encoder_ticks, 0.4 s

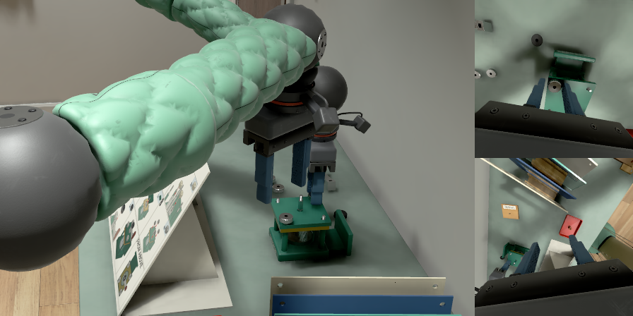R joints 100 37 -99 101 -83 85 113, 789 -111 312, 0 0 -100, -77 -64 0, 58. L joints 86 37 -104 81 89 -73 -136, 905 236 95, 0 0 -100, 0 -100 0, 34. Torso joints 744. Camera 646 -1041 845, 8 88 -46, 100 -7 2
3182,2471,922,3200,1099,3017,3337,58,3028,2471,869,2964,3059,1214,502,34,744

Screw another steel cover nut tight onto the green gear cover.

3183,2471,922,3201,1100,3018,3337,58,3052,2492,871,2986,3072,1195,592,34,742
